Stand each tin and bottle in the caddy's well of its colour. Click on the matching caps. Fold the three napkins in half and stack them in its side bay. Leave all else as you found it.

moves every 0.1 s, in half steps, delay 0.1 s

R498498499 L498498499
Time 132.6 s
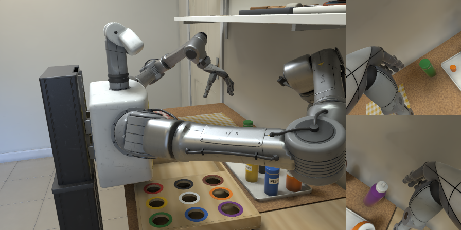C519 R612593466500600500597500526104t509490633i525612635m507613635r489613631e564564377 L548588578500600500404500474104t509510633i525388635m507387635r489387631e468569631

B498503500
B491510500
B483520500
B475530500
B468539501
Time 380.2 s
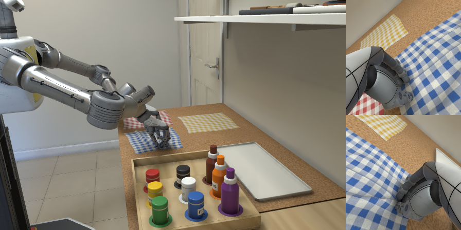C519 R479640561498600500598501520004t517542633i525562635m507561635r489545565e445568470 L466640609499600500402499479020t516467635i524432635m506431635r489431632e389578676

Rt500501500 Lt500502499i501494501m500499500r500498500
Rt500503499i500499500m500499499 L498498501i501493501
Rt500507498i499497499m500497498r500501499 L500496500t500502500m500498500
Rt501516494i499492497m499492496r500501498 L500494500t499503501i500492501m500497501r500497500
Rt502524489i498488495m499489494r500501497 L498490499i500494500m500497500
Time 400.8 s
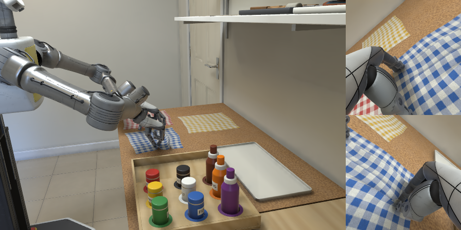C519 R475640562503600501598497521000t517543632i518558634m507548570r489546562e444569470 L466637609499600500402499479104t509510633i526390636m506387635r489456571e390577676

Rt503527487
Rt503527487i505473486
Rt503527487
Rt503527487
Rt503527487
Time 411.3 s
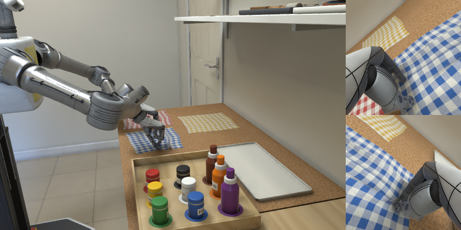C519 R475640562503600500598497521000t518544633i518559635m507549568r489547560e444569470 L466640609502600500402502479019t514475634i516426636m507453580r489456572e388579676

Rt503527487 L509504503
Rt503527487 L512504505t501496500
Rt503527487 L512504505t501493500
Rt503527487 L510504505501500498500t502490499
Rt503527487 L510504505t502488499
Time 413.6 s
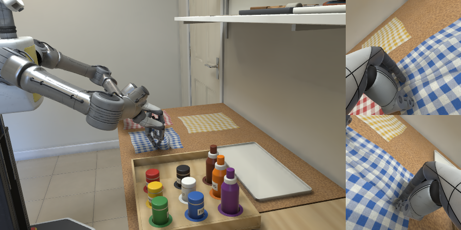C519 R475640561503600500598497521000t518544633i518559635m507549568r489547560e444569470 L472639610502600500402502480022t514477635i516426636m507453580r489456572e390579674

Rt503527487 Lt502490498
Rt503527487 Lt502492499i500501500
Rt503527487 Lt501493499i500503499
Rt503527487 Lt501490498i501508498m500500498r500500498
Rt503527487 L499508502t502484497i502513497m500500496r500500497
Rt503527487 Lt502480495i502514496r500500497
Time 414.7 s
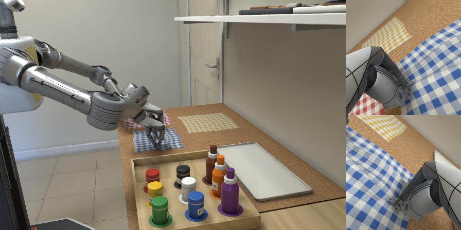C519 R476640562503600500598497521000t518544633i518559635m507549568r489547560e444569470 L472640610501600500402501480000t517459631i518442632m507453574r489456566e390579674

Rt503527487 Lt500494499i501505499m500500497r500499497
Rt503527487 Lt499497500i500503500m500500497r500499497
Rt503527487 Lt499500500i500500501m500500497
Rt503527487 Lt499501501i499499501m500499498r500499498
Rt503527487 Lt499502501i499498501m500499500r500499500
Rt503527487 Lt499502501i499498501m500499502r500500502
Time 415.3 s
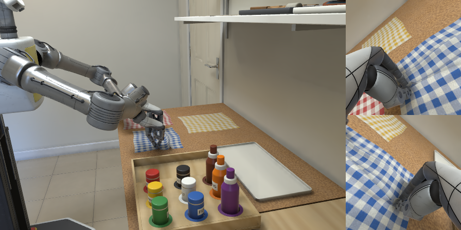C519 R475640562503600500598497521000t518544633i518558635m507549568r489547560e444569470 L472640610502600500402502480000t517459632i518442634m507452569r489454561e390579674

Rt503527487 Lm500500503r500501503
Rt503527487 Li500499501m500501504r500501503
Rt503527487 Lt500501501m500501504r500501503
Rt503527487 Li500499501m500500504r500501503
Rt503527487 Li500499500r500501503
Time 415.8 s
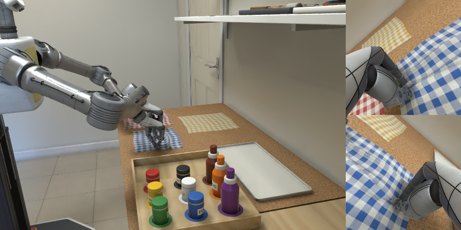C519 R475640562503600500598497521000t518544633i518558635m507549568r489547560e444569470 L472640610502600500402502480000t517461634i518440635m507453574r489456565e390579674

Rt503527487 Lm499500503r500500503
Rt503527487
Rt503527487 Lm500500502r500500502
Rt503527487
Rt503527487 Lm500500501
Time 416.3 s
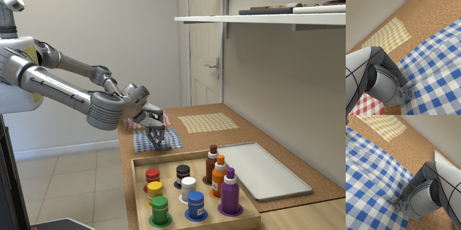C519 R475640562503600500598497521000t518545633i518559635m507549568r489547560e444569470 L472640610502600500402502480000t517461634i518439635m507453578r489456569e390579674

Rt503527487
Rt503527487
Rt503527487 Lr500500501
Rt503527487 Lm500500501
Rt503527487
Rt503527487
Rt503527487
Rt503527487 Lt500495499i500505499
Rt503527487 Lt501485495i502515495m500500498r500500498
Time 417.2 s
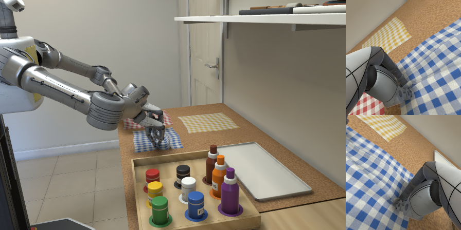C519 R475640562503600500598497521000t518545633i518559635m507549568r489547560e444569470 L472640610502600500402502480000t517461634i518439635m507453579r489456570e390579674

Rt503527487 Lt503475490i505524489m500500496r500500497
Rt503527487 Lt503472487i505527486r500500497
Rt503527487 Lt503471487m500500497r500500497
Rt503527487 Lt503471487m500500497r500500497
Rt503527487 Lt503471486i505527485m500500497r500500497
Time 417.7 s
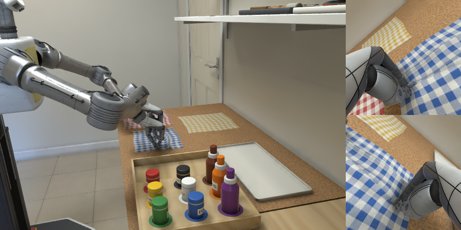C519 R475640562503600500598497521000t518545633i518559635m507549568r489547560e444569470 L472640610502600500402502480000t517458633i518443634m507453575r489456566e390579674

Rt503527487 Lt503471486i505528485m500500497r500499497
Rt503527487 Lt503471486m500500497r500499497
Rt503527487 Lt503471486m500500497r500499497
Rt503527487 Lt503471486m500500497r500499498
Rt503525488i506471485r500500501 Lt503471486m500499497
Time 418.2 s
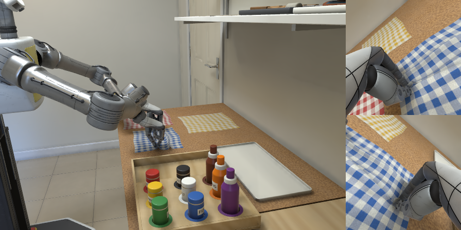C519 R475640562503600500598497521000t518545633i518559635m507549568r489547560e444569470 L472640610502600500402502480000t517458634i518443634m507453570r489455561e390579674

R502496499t501515494i503482492m500499503r500498504 Lt503471486r500499499
R504496501t499501499i500497498m500499504r500499507 Lt503471486
R504496501t498492501i499506500m500500508r500498508 Lt503471486
R502496501t499493502i500505501m500499506r500499506 Lt503471486
R504496501t498490502i499508501m500500503r500498504 Lt503471486
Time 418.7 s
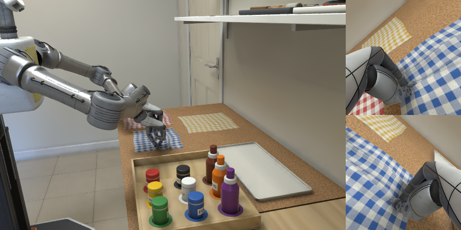C519 R476639562503600500598497521000t517541633i517561635m507548574r489545568e445569471 L472640610502600500402502480000t517458634i518443634m507452568r489454560e390579674

R505496503t499495501i499504501m500500502 Lt503471486
R505498503t499494500i499506500m500500502 Lt503471486
R504498501t500499500i500501500m500500502r500500501 Lt503471486
R504498501t500497500i500503500m500500502 Lt503471486
R504498501t500499500i500501500m500500502 Lt503471486
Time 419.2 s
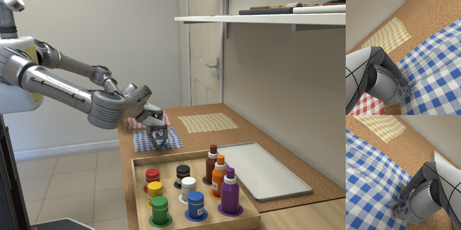C519 R478639562503600500598497521009t516532634i517568636m507547578r489543571e445568471 L472640610502600500402502480000t517458634i518443634m507452568r489454560e390579674

R502498501t499496500i499505500 Lt503471486
R502498501t499495500i499505500 Lt503471486
Lt503471486
Lt503471486
Ri500501500 Lt503471486
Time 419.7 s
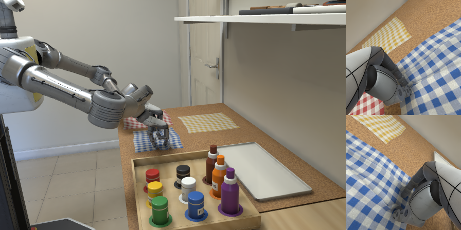C519 R479639562503600500598497521018t515527634i516574636m507547580r489543571e445568471 L472640610502600500402502480000t517458634i518443634m507452568r489454560e390579674

Lt503471486
Lt503471486
R498500501 Lt503471486
R498502501 Lt503471486
Lt503471486
R498502499 Lt503471486
Lt503471486
Lt503471486
R502502499 Lt503471486
R504502501 Lt503471486
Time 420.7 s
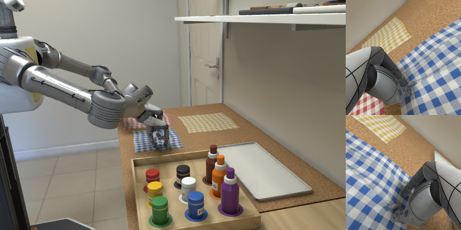C519 R479639562503600500598497521018t515527634i516574636m507547580r489543571e445568472 L472640610502600500402502480000t517458634i518443634m507452568r489454560e390579674

R506502500 Lt503471486
R508502500 Lt503471486
R509502502t500503499 Lt503471486
R509502502 Lt503471486
R509502502t501506499 Lt503471486
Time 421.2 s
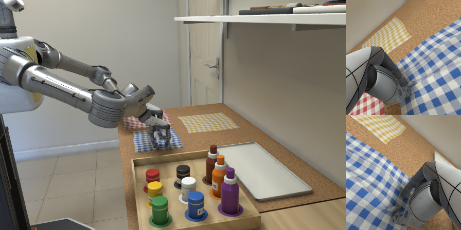C519 R481639563502600500598498521022t514523634i516574636m507547580r489543571e445568472 L472640610502600500402502480000t517458633i518443634m507452568r489454560e390579674

R506500500t501507499 Lt503471486
Lt503471486
R500500500502500499500t501506499 Lt503471486
Lt503471486
Lt503471486
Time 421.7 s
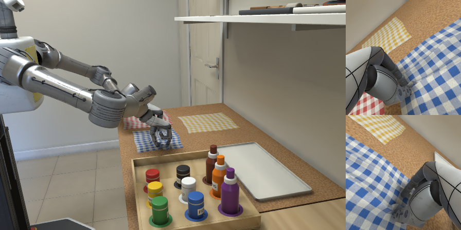C519 R482640563502600501598498521017t515528634i516574636m507547580r489543571e445568472 L472640610502600500402502480000t517458633i518443634m507452568r489454560e390579674

Lt503471486
Rt500501500 Lt503471486
Rt500500501 Lt503471486
Ri500499500 Lt503471486
R500500500 Lt503471486
Ri500498500 Lt503471486
Rt500504499i500494499r500500499 Lt503471486
Rt501509498i501490498m500500497r500500497 Lt503471486
Rt501514496i502487496 Lt503471486
R498502501t501513497i502490497m500500496r500500497 Lt503471486
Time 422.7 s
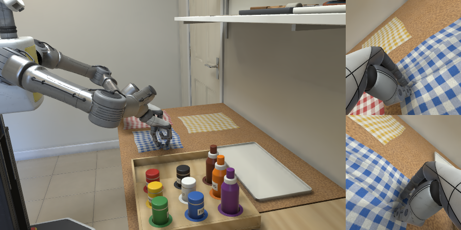C519 R482640563502600501598498521010t515532634i517568635m507547579r489543570e445568472 L472640610502600500402502480000t517458633i518443634m507452568r489454560e390579674

Rt499494502i499505502m499500503r500500502 Lt503471486
Rt498493502i498507502 Lt503471486
Rt499500500i500499500m500500501r500500501 Lt503471486
Rt500507498i501490497m500500496r500500497 Lt503471486
R498502499t500510497i502488496m500500496 Lt503471486
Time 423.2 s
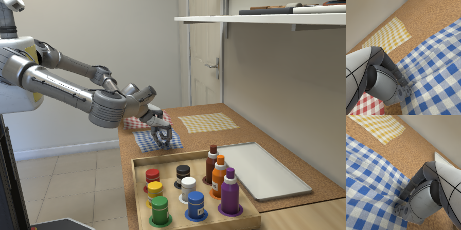C519 R482640563502600501598497521002t517538633i517565634m507547580r489543570e445568472 L472640610502600500402502480000t517458633i518443634m507452568r489454560e390579674

Rt500508498i501493498m500500497r500500497 Lt503471486
Rt499504499i500497499m500500497r500500497 Lt503471486
Rt499502500i500499500m500500497r500500497 Lt503471486
Rt499500501i500501501m500500497r500501497 Lt503471486
Rt499498501i499503501m500500497 Lt503471486
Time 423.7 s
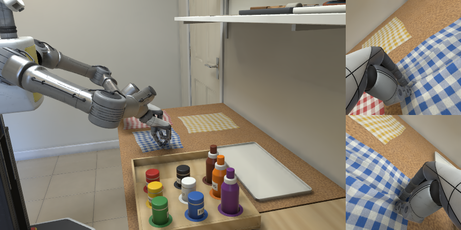C519 R482640563502600501598498521000t517542632i518558633m507547574r489543565e445568472 L472640610502600500402502480000t517458633i518443634m507452568r489454560e390579674

Rr500502499 Lt503471486
Rt499497501i499502501m500500501r500501501 Lt503471486
Ri500502501m500500503r500500502 Lt503471486
Rt499492502i499506502m500498506r500498507 Lt503471486
R498498501t500498502i500502501m500500508r500498507 Lt503471486
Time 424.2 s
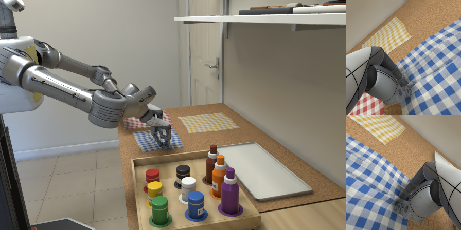C519 R482640563502600501598498521000t517541633i517561634m507547573r489545564e445568472 L472640610502600500402502480000t517458633i518443634m507452568r489454560e390579674

Rt500500502i500498501 Lt503471486
Rt500502501 Lt503471486
Rt500504500i500495500 Lt503471486
Rt501505500i501495500 Lt503471486
Ri501495500 Lt503471486
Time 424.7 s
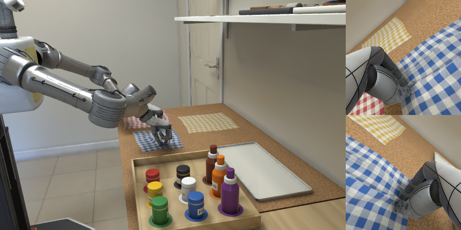C519 R482639563502600501598498521000t517541635i517560636m507547580r489543571e445568472 L472640610502600500402502480000t517458633i518443634m507452568r489454560e390579674

Rt501506500i501494499 Lt503471486
Rt501507499i500493498 Lt503471486
Rt501508498i501492498 Lt503471486
Rt503521492i504480492m500500497r500501498 Lt503471486
Rt504532485i506469485r500500497 Lt503471486
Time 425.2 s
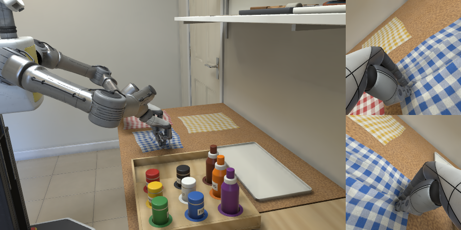C519 R482639563502600501598498521000t517542636i518557636m507547581r489543571e445568472 L472640610502600500402502480000t517458633i518442634m507452568r489454560e390579674

Rt505538482i507465481m500500496r500500497 Lt503471486
R498502499t505539482m500500497r500500497 Lt503471486
R498498499t505538482m500500497r500500497 L498494501t503471486
R498492499498500499500t505538482m500500497r500500497 L498488501t503471486
R498484501t505538482m500500497r500501497 L499480498t503471486
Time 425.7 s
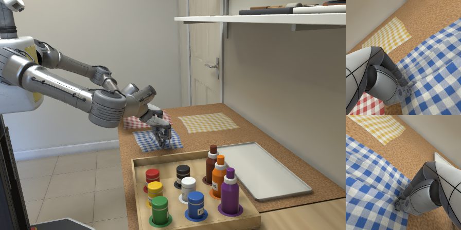C519 R482639563502600501598498521000t517543636i518556636m507547575r489544567e445568472 L472639611502600500402502480000t517458633i518443634m507452568r489454560e390579674

R498476501t505538482m500500497r500501497 L499474498t503471486
R496472501t505537482m500500497r500501497 L498472499t503471486
R496472499t505537482m500500497r500501497 L498470501499500498500t503471486
R498474501t505537482m500500497 L498472501t503471486
R498476501t505537482m500501497r500501499 L498476501t503471486
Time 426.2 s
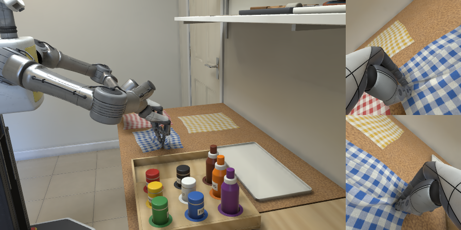C519 R482634563503600500598497521000t517544635i518556636m507548570r489545562e446565472 L472633610502600500402502480000t517458633i518443634m507452568r489454560e391576675

R498480501t505537482r500501499 L500482500t503471486
R498486501t505537482 L499486498t503471486
Rt505537482 L498492499t503471486
Rt505537482 Lt503471486
Rt505537482 L498498501t503471486
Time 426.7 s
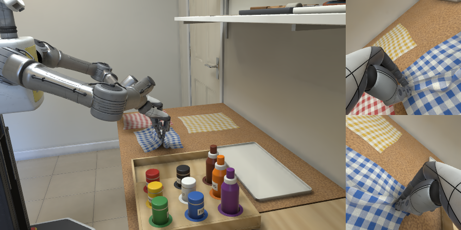C519 R482630563503600500598497521000t517544635i518556636m507549568r489546560e447563472 L472629610502600500402502480000t517458634i518443634m507452568r489454560e391574676

Rt505537482 Lt503471486
Rt505537482 Lt503471486
Rt505537482 Lt503471486
Rt505537482 Lt503471486
Rt505537482 Lt503471486
Rt505537482 Lt503471486
Rt505537482 Lt503471486
Rt505537482 Lt503471486
Rt505537482 Lt503471486
Rt505537482 Lt503471486
Rt505537482 Lt503471486
Rt505537482 Lt503471486
Rt505537482 Lt503471486
Rt505537482 Lt503471486
Rt505537482 Lt503471486
Rt505537482 Lt503471486
Rt505537482 Lt503471486
Rt505537482 Lt503471486
Rt505537482 Lt503471486
Rt505537482 Lt503471486
Rt505537482 Lt503471486
Rt505537482 Lt503471486
Rt505537482 Lt503471486
Rt505537482 Lt503471486
Rt505537482 Lt503471486
Rt505537482 Lt503471486
Rt505537482 Lt503471486
Rt505537482 Lt503471486
Rt505537482 Lt503471486
Rt505537482 Lt503471486
Rt505537482 Lt503471486
Rt505537482 Lt503471486i505529485
Rt505537482 Lt503471486
Rt505537482 Lt503470486
Rt505537482 Lt503470486
R498496499t505537482 L498496501t503470486
R498490499t505537482 L498492501t503469485
R498484501t505537482 L498486499t503469485i505529484
R498480501t505537482 L496480499t503469485
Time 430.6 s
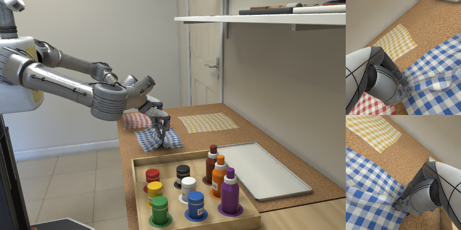C519 R482629563503600500598497521000t517544635i518556636m507549568r489546560e447562472 L472629610502600500402502480000t517458634i518443635m507452568r489454560e391574676

R498476499t505537482 L496476501t503469485e507480504
R498472499t505537482 L498472501t503469485
R498468499t505537482 L498466501t503469485
R496462499t505537482 L496460501t503469485
R496458499t505537482 L496458501t503469485
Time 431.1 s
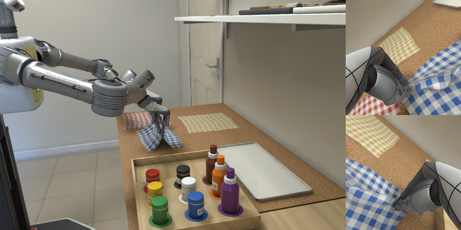C519 R482621563503600500598497521000t517544635i518556636m507549568r489546560e448558471 L472621611503600500402502480000t517458634i518443635m507452568r489454560e393569678

R496456499t505537482 L496458499t503469485
R495456497t505537482 L496456499t503469485
R497456497t505537482 L496454501t503469485
R498456499t505537482 L496456501t503469485
R498458499t505537482 L496460501t503469485
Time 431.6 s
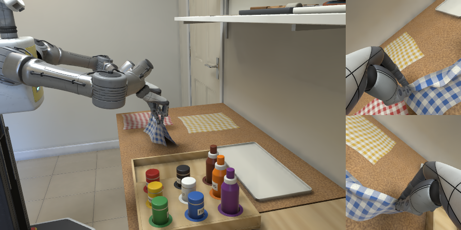C519 R481611562503600500598497521000t517544635i518556636m507549568r489546560e449552470 L471610611503600500402503480000t517458634i518443635m507452568r489454560e394564679

R496462499t505537482 L496462499t503470485e509474502
R496466499t505537482 L496464501t503470485e507474502
R498470499t505537482e501494502 L496470501t503469485e506480500
R498474501t505537482 L498474501t503470486
R498482499t505537482 L498480499t503470486
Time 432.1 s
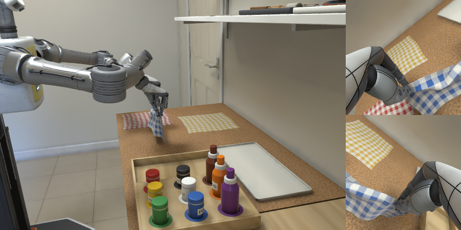C519 R481602562503600500598497521000t517544635i518556636m507549568r489546560e450547469 L471602611502600500402502480000t517458634i518443635m507452568r489454560e395558680

R498484501t505537482 L498486501t503470486
R498490501t505537482 L498490501t503470486
Rt505537482 Lt503470486
Rt505537482 Lt503470486
Rt505537482 Lt503470486
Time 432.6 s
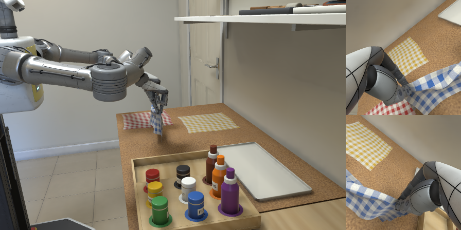C519 R481600562503600500598497521000t517544635i518556636m507549568r489546560e450546469 L471599611502600500402502480000t517458634i518443635m507452568r489454560e395557680

Rt505537482 Lt503470486
Rt505537482 Lt503470486
Rt505537482 Lt503470486
Rt505537482 Lt503470486
Rt505537482 Lt503470486
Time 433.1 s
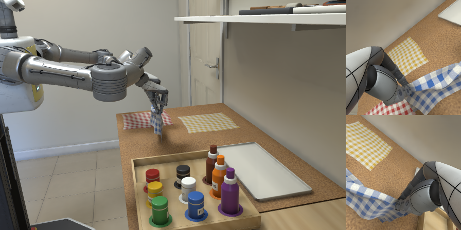C519 R481600562503600500598497521000t517544635i518556636m507549568r489546560e450546469 L471599611502600500402502480000t517458634i518443635m507452568r489454560e395557680

Rt505537482 Lt503470486
Rt505537482 Lt503470486
Rt505537482 Lt503470486
Rt505537482 Lt503470486
Rt505537482 Lt503470486
Rt505537482 Lt503470486
Rt505537482 Lt503470486
R498496499t505537482 Lt503470486
R498492499t505537482 L496492499501500498500t503470486
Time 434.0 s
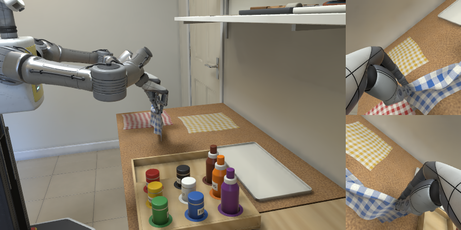C519 R481600562503600500598497521000t517544635i518556636m507549568r489546560e450546469 L471599611502600500402502480000t517458634i518443635m507452568r489454560e395557680

R496486499501500498500t505537482 L496486499t503470486
R496480501501500496500t505537482 L498480501501500496500t503470486
R496476501500500494500t505537482 L498476501500500494500t503470486
R496474501500500494500t505537482 L496474499500500494500t503470486
R496476499501500496500t505537482 L496476499501500496500t503470486
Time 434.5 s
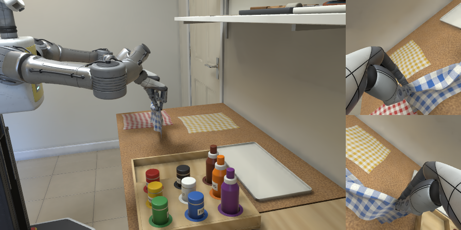C519 R481596562506600500598494521000t517544635i518556636m507549568r489546560e450544469 L471595611506600501402506480000t517457634i518443635m507452568r489454560e395555681

R498480499501500496500t505537482 L498480499501500498500t503470486
R498486499t505537482 L498486499501500498500t503470486
Rt505537482 Lt503470486
Rt505537482 L498498501t503470486
R498498501t505537482 Lt503470486
Rt505537482 Lt503470486
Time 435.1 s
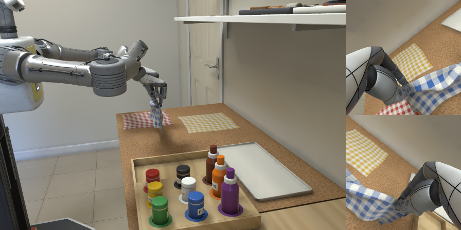C519 R481592562509600501597491521000t517544635i518556636m507549568r489546560e450542469 L471592611508600502402509480000t517457634i519443635m507452568r489454560e395554681

Rt505537482 Lt503470486
Rt505537482 Lt503470486 B501501496
Rt505537482 Lt503470486 B502503487
Rt505537482 Lt503470486 B503506475
Rt505537482 Lt503470486 B505510463
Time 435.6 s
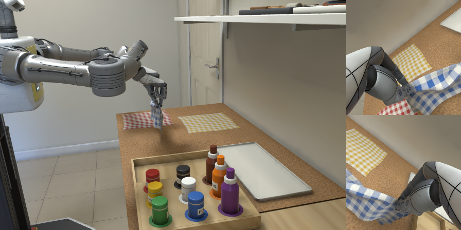C519 R481592560509600501598491519000t517544635i518556636m507549568r489546560e449542467 L472592609508600501402509481000t517457634i519443635m507452568r489454560e398554680

Rt505537482 Lt503470486 B507513452
Rt505537482 Lt503470486 B508515442
Rt505537482 Lt503470486 B509516434
Rt505537482 Lt503470486 B511517428
Rt505537482 Lt503470486 B512519423
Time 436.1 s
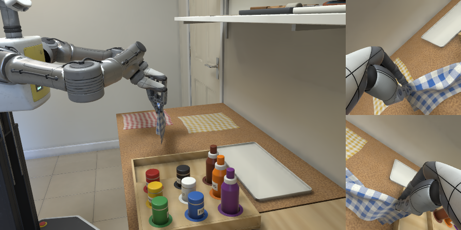C519 R482592539509600499600491501000t517544635i518556636m507549568r489546560e433542453 L482592588508600500400508499000t517457634i518443635m507452568r489454560e422554672

Rt505537482 Lt503470486 B512520420
Rt505537482 Lt503470486 B511520420
Rt505537482 Lt503470486 B511519422
Rt505537482 Lt503470486 B511518424
Rt505537482 Lt504470486 B510517430
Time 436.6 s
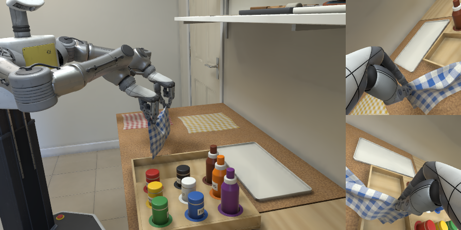C519 R476592505508600497596491473000t517544635i518556636m507549568r489546560e405542437 L490592553508600498404508528000t517457634i518442635m507452568r489454560e456554650

Rt505537482 Lt504470486 B509516437
Rt505537482 Lt504470486 B508514447
Rt505537482 Lt504470486i506530484 B506511457
Rt505537482 Lt504470486 B504508468
Rt505537482 Lt504470486 B503505480
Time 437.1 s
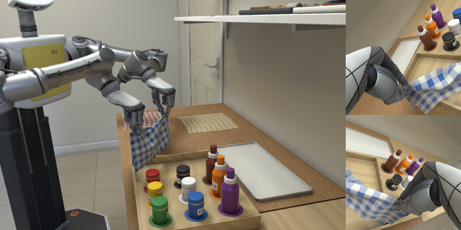C519 R465592482507600495588492453000t517544635i518556636m507549568r489546560e381542430 L489592525507600496412508548000t517457634i518442635m507452568r489454560e477554627

Rt505537482 Lt503470485
Rt505537482 Lt503470485
Rt505537482 Lt503470485
Rt505537482 Lt503470485
Rt505537482 Lt503470486
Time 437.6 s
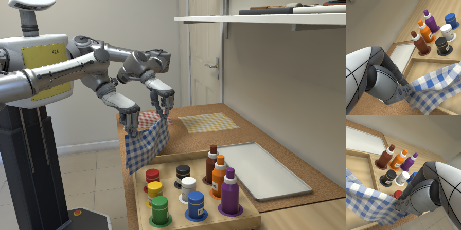C519 R463592478507600495586491450000t517544635i518556636m507549568r489546560e377542430 L488592520507600496414508551000t517457634i518442635m507452568r489454560e479554623

Rt505537482 Lt503470486
Rt505537482 Lt503470486
Rt505537482 Lt503470485
Rt505537482 Lt503470485
Rt505537482 Lt503470485
Rt505537482 Lt503470486
Rt505537482 Lt503470486
Rt505537482 L500498500t503470486
R500496500502504499500t505537482 L504500499500502500500t503470485
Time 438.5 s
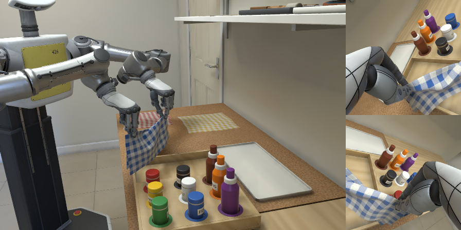C519 R463592478507600495586491450000t517544635i518556636m507549568r489546560e377542430 L488592521507600496414508551000t517457634i518442635m507452568r489454560e479554623

R502496499502506499500t505537482 L508500498499506498500t503470485
R502498501499510498500t505537482 L515498495499508498500t503470485
R505498503499512498500t505537482 L522498491498510501500t503470486
R509496502500514500500t505537482 L528498488498514501500t503470486
R511496501500516500500t505537482 L533498484499518498500t503470486
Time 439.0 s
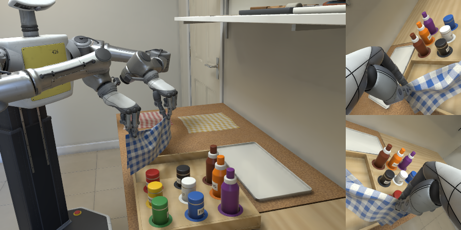C519 R464592478507600495583491444000t517544635i518556636m507549568r489546560e379542431 L491592519507600495417509555000t517457634i518442635m507452568r489454560e479554624

R513498500498518499500t505537482 L538496480499520498500t503470486
R513498502498520499500t505537482 L540496480498520499500t503470486
R513498502500524500500t505537482 L543496477498522499500t503470485i506531484
R514498504500524500500t505537482 L543496477498524499500t503470485
R515498502498524499500t505537482 L543496475498524499500t503470486e503484489
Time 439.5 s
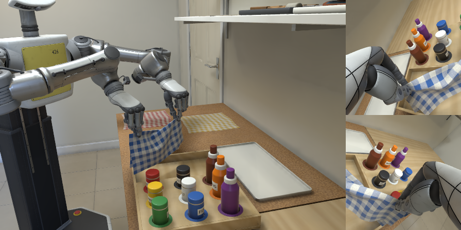C519 R467592478507600494572491431000t517544635i518556636m507549568r489546560e385543435 L502592513507600494428509569000t517457634i518442635m507452568r489454560e480552624

R516496504498522499500t505537482e534488523 L542496473498522499500t503469485
R514498504498522499500t505537482e534476523 L540496472498522499500t504469485
R513498502498522501500t505537482e535470525 L535496471498522499500t504469485
R513498500498524501500t505537482e535468525 L532498468498522499500t504469485
R512498497499524498500t505537482e529468527 L533496463498524499500t504469485
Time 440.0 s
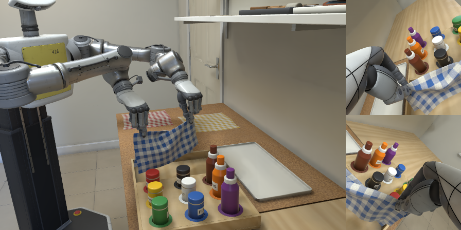C519 R472592478505599491556490418000t517544635i518556636m507549568r489546560e394539441 L513592506505600492444510582000t517457634i518443635m507452568r489454560e481547619

R511498495498522499500t505537482e528472525 L530498460498524499500t504469485
R510498493498522499500t505537482e529470527 L527496457495522497500t504469485
R508504491498524499500t505537482e527476527 L523506458498522499500t504469485
R508498493498522499500t505537482e524472526 L523498458497522497500t504469485
R506500498498520501500t505537482e527478529 L516500462498520499500t504469485
